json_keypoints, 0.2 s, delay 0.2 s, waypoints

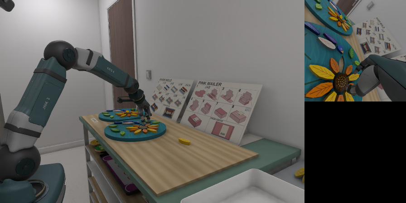R 524 405 70, 15 -9 -98, 59 80 1, 23, tips 15 20 124, 15 74 126, 7 44 74. Base. Camera 313 -607 362, 23 96 -17, 97 -24 -3
{"arm": {"points": [506.0, 416.7, 188.0, 510.7, 387.9, 69.6, 536.6, 422.9, 70.1], "thumb": [14.7, 20.2, 124.3], "index": [15.3, 73.7, 125.8], "middle": [6.6, 43.7, 73.8]}, "base": [0.0, 0.0, 0.000]}

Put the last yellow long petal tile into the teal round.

{"arm": {"points": [629.3, 236.7, 188.4, 616.8, 212.5, 69.5, 654.6, 234.2, 69.1], "thumb": [14.8, 20.0, 124.3], "middle": [6.6, 43.7, 73.1]}}
